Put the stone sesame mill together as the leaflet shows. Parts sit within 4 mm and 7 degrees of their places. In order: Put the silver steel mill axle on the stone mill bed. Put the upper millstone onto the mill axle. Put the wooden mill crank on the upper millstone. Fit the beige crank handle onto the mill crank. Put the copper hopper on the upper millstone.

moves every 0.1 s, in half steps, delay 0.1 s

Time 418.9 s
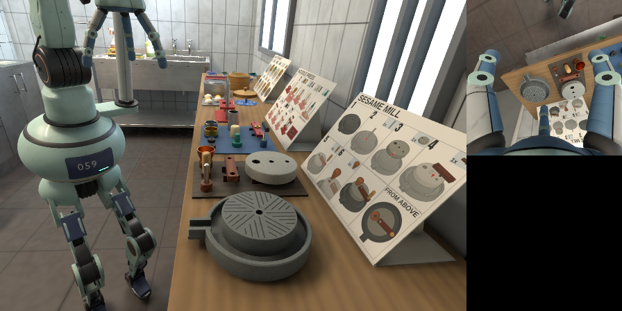C526 R444517399500600500571500570142t500418647i571541647m429541647e378440451

hold
B505501502
B518503506
B533506510
B545508513
B548509514
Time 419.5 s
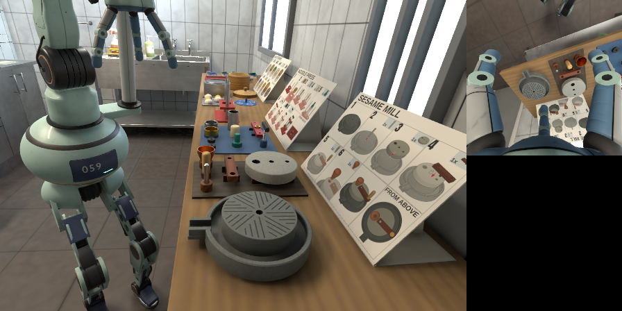C526 R453517395500600500570500572142t500418647i571541647m429541647e383440447

B542508513
B529505510
B513502504
hold
hold
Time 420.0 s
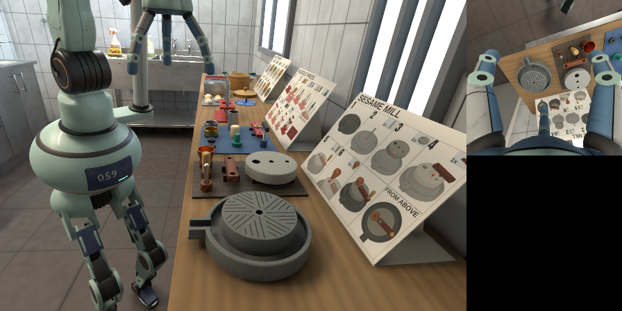C526 R469518387500600500567500574142t500418647i571541647m429541647e399440436

hold
hold
hold
hold
hold
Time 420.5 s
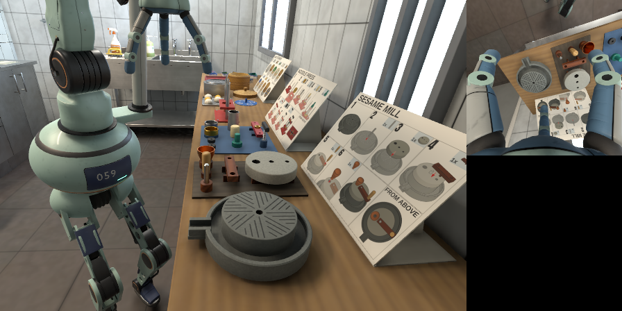C526 R468517388500600500568500574142t500418647i571541647m429541647e399440437

R501490502t500512500i490494500m510494500
R506480504
R516476516500498500500t500510499i491495499m509495499
R527480531t500507499i491495499m509495499
R544492550500494500500t500506500i490495500m510495500
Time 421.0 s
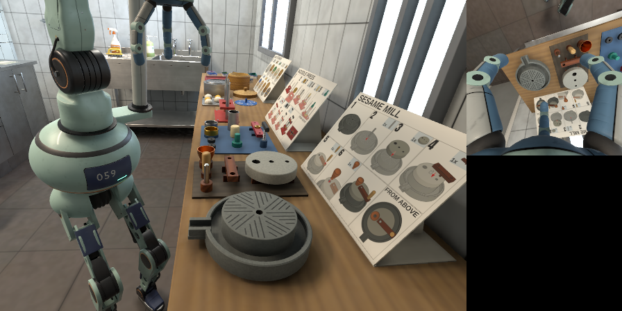C526 R470513390500600500567500574122t500431647i559534647m441534647e399440437

R557506563500490500500t500505500i490494500m510494500
R555526562500490500500t500506500i489494500m511494500
R544548550502490499500t500507500i490494500m510494500
R528570533502488499500t500508500i490494500m510494500
R515586518502488499500t500509500i490494500m510494500
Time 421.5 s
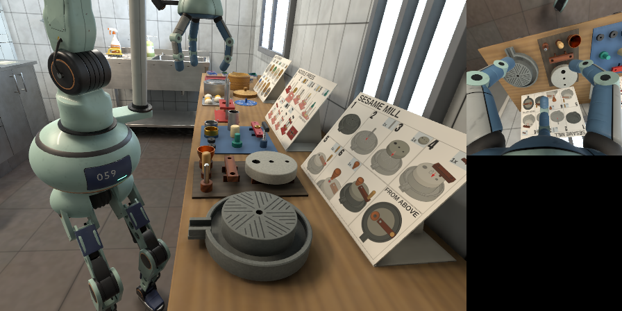C526 R483520405499600500560501580091t500441647i544525647m456525647e403440434

R506590506501490497500t500509500i490494500m510494500
R501590502501490497500t500509500i490494500m510494500
R498586501500488500500t500511500i490494500m510494500
R498586501500488500500t500512500i489494500m511494500
R500588500499490498500t500512500i490494500m510494500
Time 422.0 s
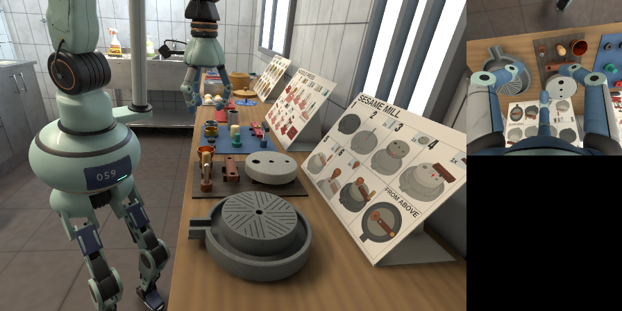C526 R484544406500600500551500586057t500457647i529517647m471517647e411442431

R500588500499492498500t500512500i495497500m505497500
R500580500500494500500t500512500i497498500m503498500
R498568501500496500500t500503499i495497498m505497498
R498550501t500512495i481489491m519489491
R500534500t500505499i495497498m505497498
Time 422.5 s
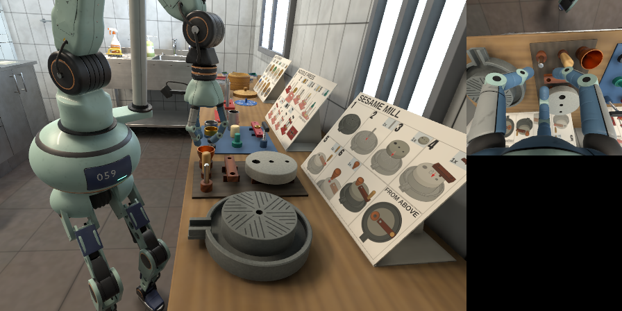C526 R484566406500600500546500589032t500472646i519511646m481511646e422446427

R500520500t500514495i487493493m513493493
R500512500t500497502i506504503m494504503
Rt500496503i510506505m490506505
hold
hold
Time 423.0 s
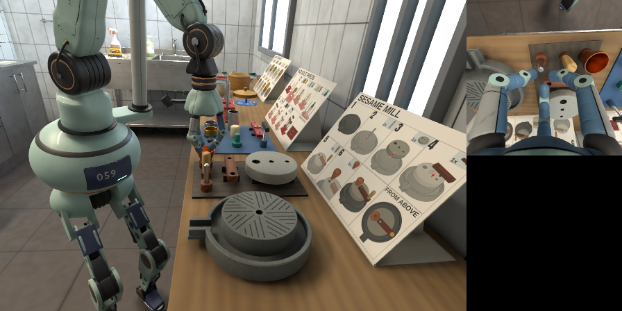C526 R484570406500600500546500589025t500477646i516510645m484510645e426447425

hold
hold
R501510497
R503524497
R506544494
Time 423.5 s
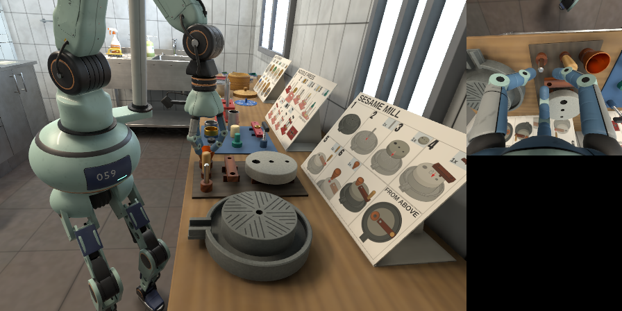C526 R485571406500600500546500589032t500476647i520512647m480512647e426447425

R508556493
R506552494
R501536497
R500522500
R500512500
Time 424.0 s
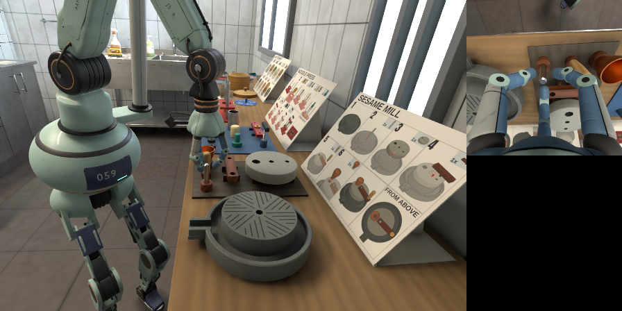C526 R486583405500600500546500589032t500476647i520512647m480512647e435452421

R500506500
hold
hold
hold
Rt500512500i490494500m510494500
hold
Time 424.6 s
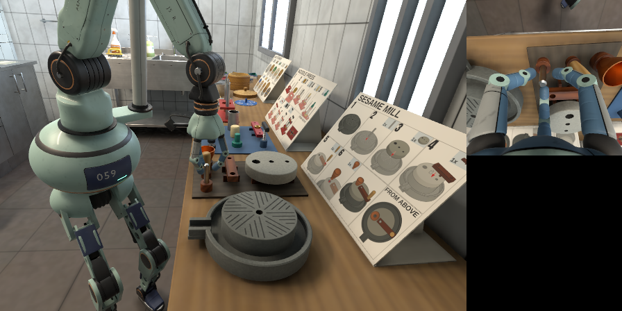C526 R486584405500600500546500589031t500476647i520512647m480512647e436453421

Rt500504498i494496497m506496497
Rt500515492i481489488m520489488
Rt500515492i481489487m520488487
Rt500520490i476486484m524486484
R500494500t500522487i473485480m526484480
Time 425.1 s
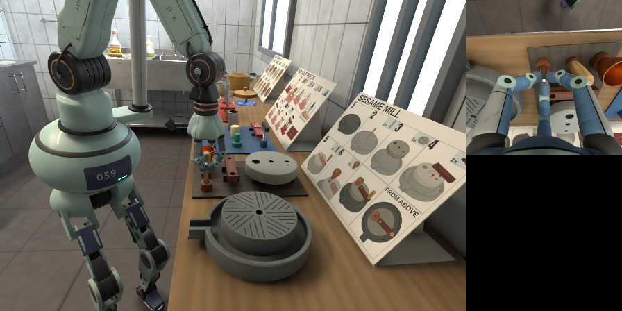C526 R486584405500600500546500589008t500487645i510506644m490506645e436453421

R500484500t500523485i472484478m527483478
R500468500i473484478
R500448500t500523486
R504428494500498500500t500524485i472483477m528483476
R512414485500496500500t500526483i469482473m531481473
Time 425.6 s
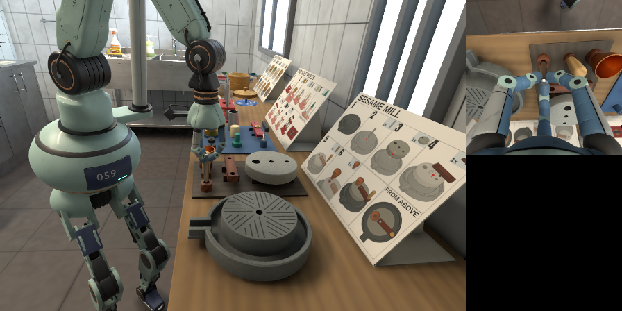C526 R486576405500600500546500589007t500488645i509506645m491506645e432450423

R525418468500494500500t500527481i468481471m532480471
R537434447500490500500t500527482i469481472
R552458428501488502500m531481472
R564480413501488502500
R571494404498486501500
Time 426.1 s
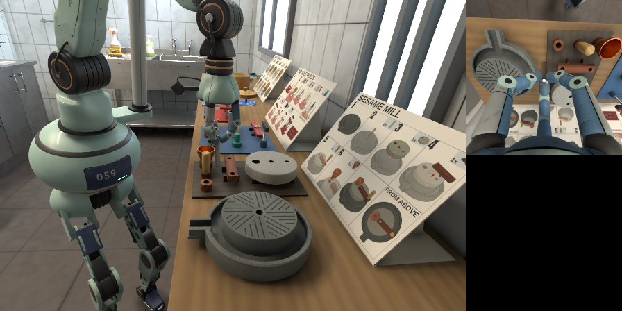C526 R495558392500600501539500592007t500488645i509505645m491506645e428449422

R572500400497486499500
R567502406499488498500
R561502412499490498500
R552508428497492499500
R539516447
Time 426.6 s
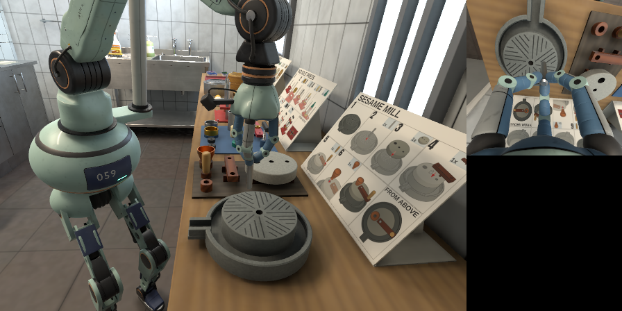C526 R513558367500600501528500596007t500488645i509505645m491506645e444462409

R525522466i470482473m530480473
R511526484499498498500
R503522495
R500514500500500500500
hold
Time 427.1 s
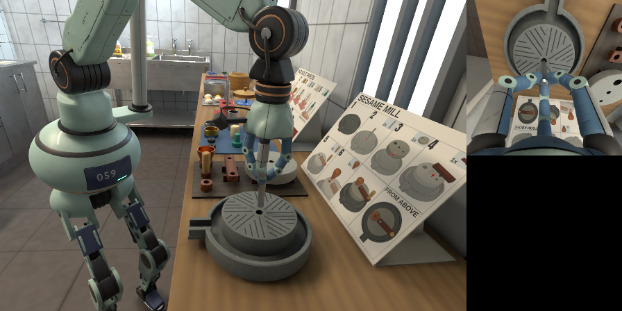C526 R518564360500600500526500597007t500488645i509506645m491506645e450470404

R501502502
hold
R500500500
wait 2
R502506499499500503500
R503512501499500504500
R503516501
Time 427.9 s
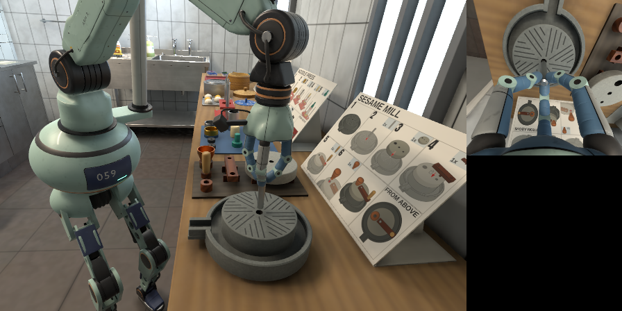C526 R518565360499600500526500596007t500488645i509506645m491506645e451471404

R502516499
R500518500
R500520500498500501500
R500522500
R500524500
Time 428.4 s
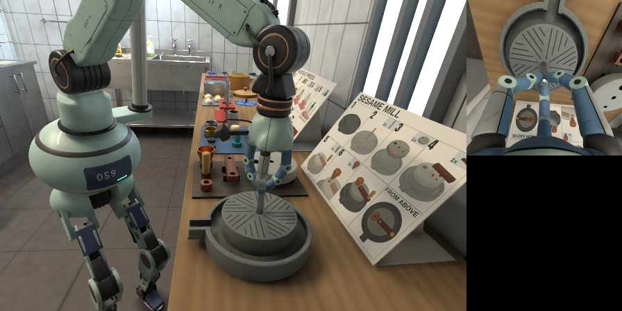C526 R519570360498600499526501596007t500488645i509506645m491506645e453473403

R500522500
R500516500
R498510501
R498508501
hold
